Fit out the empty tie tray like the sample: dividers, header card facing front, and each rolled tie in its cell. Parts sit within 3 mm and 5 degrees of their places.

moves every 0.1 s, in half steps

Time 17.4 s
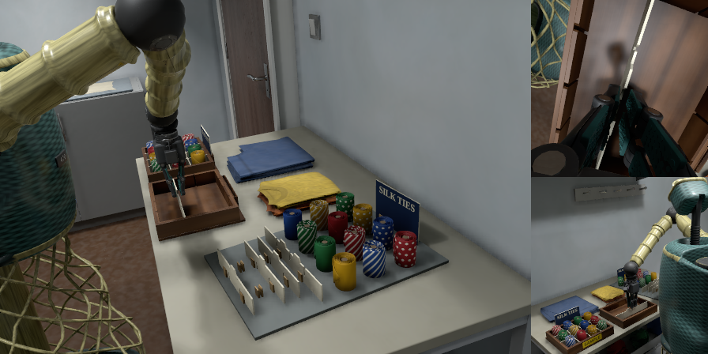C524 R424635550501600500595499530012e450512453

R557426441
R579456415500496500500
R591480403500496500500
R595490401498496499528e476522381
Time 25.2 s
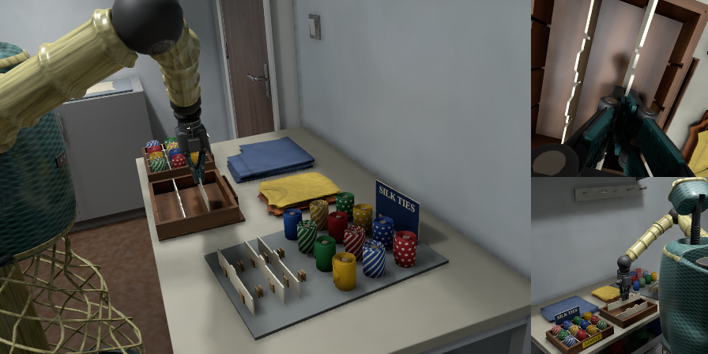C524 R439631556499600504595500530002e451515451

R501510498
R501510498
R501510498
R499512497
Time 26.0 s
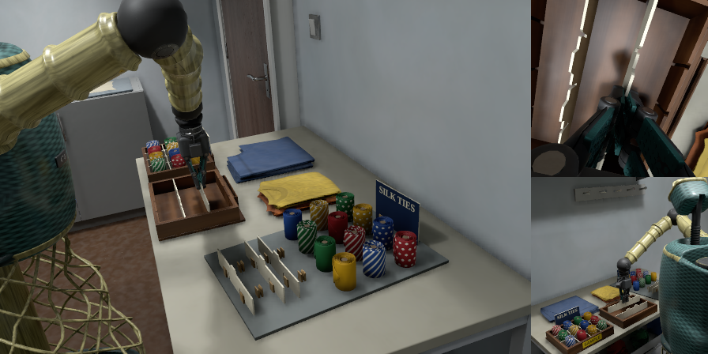C524 R439636556499600502595500530002e452517453

R498508499497500498500
R497508501
R500510500497500501500
R500512500
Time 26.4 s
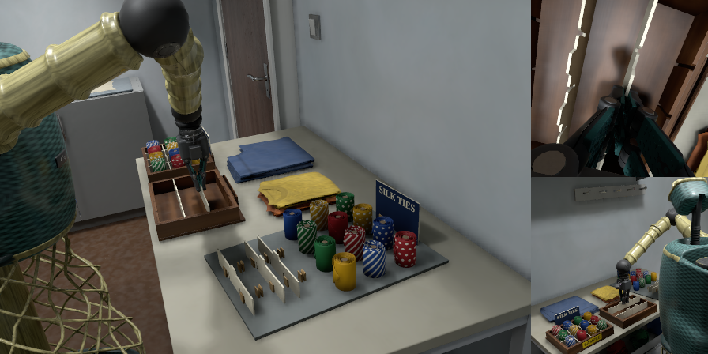C524 R439638556500600501596500530002e453517455

R500512500
R500510500
R500510500
R500510500
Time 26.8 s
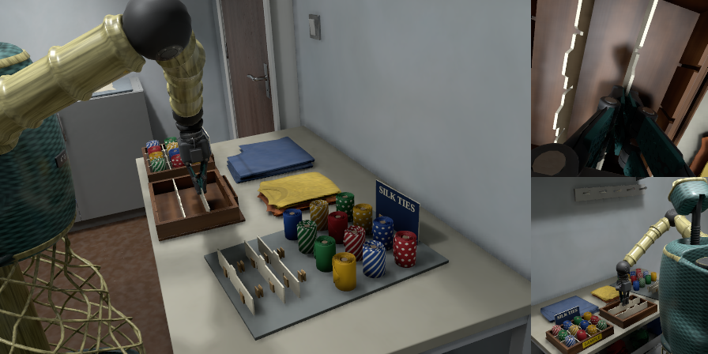C524 R439640557499600500595501530002e453518456

R500512500
R498510499
R498510499
R500510500
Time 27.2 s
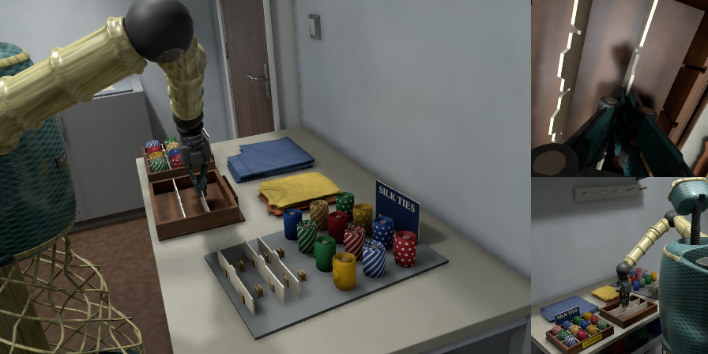C524 R439642557500600500596500530002e454519457

R500508500500500500510
R500500500500500500506
hold
hold
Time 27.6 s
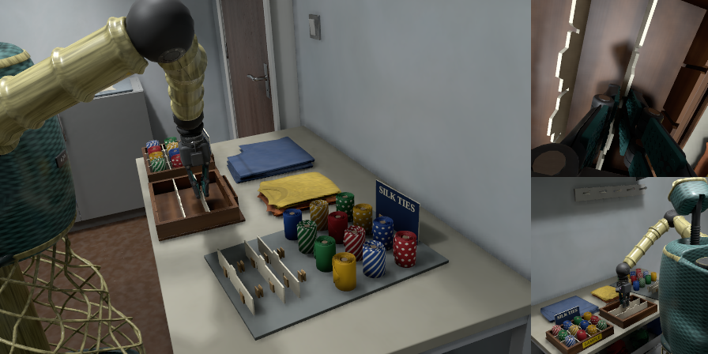C524 R439643557500600499595500530012e454519458

hold
hold
hold
R500482500
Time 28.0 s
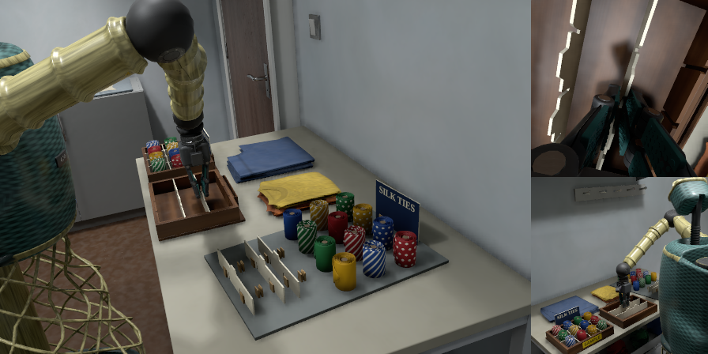C524 R439643557500600499595500530012e454519458

R502460497
R514438473
R528428442500498500500
R541438413500496500500
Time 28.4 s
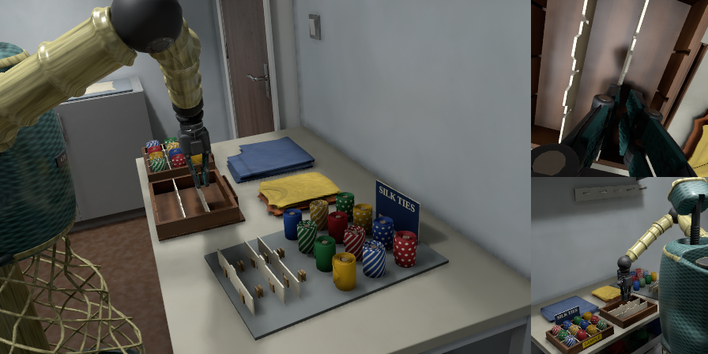C524 R442631551500600499595500530012e450513447

R550458397500496500500
R554476390499496502500
R557486387497494501528
R558490385
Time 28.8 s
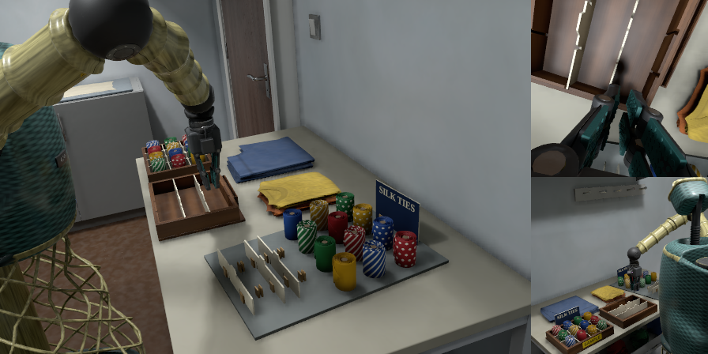C524 R453624528500600500594500534015e443512422

R555492386498496499500
R555492386498494499500
R555494386497494501500
R557494387497496501500
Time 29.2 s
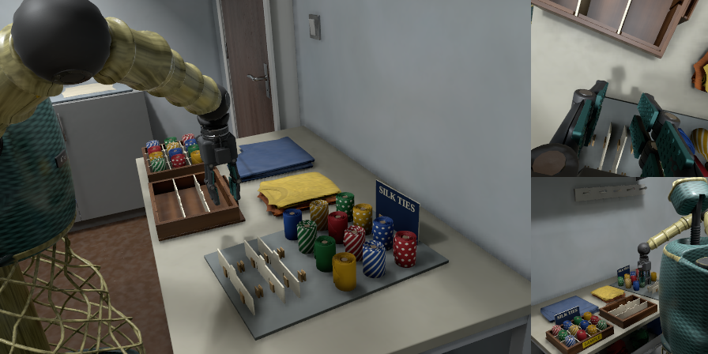C524 R465623504500600500593500537040e434515399

R557498387498496499500
R553500392498496499500e456528422
R548504401498496499500
R539510421
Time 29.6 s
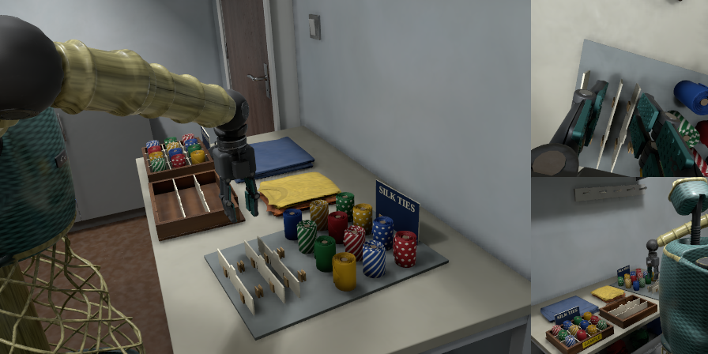C524 R476622480500600500592500540040e424520382

R530514443498498499500
R518518466
R509518482
R503512495
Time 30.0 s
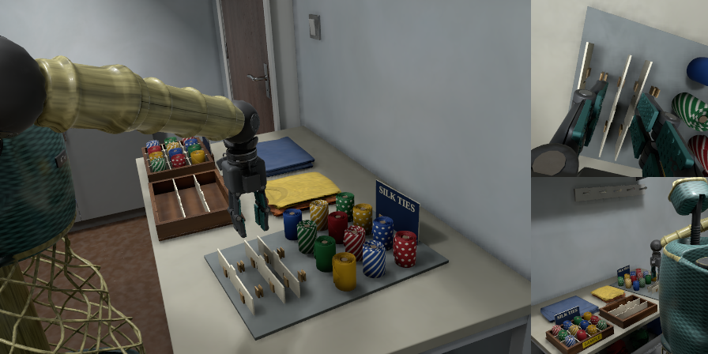C524 R480626472500600499591500541040e421524377

R500506500
R501502503500498500500
hold
hold
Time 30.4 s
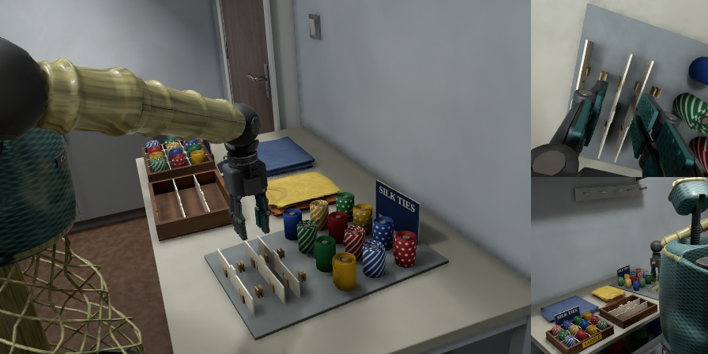C524 R480627471500600499591500542040e422524378

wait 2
R499498502
R498498503
hold
R499498502
hold
